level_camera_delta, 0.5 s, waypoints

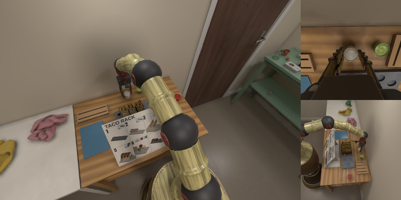R -182 837 685, 0 100 0, 91 0 41, 49. Base. Camera 887, 0 80 59, 100 0 0

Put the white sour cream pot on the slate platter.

R500459500500500500495 B500500500
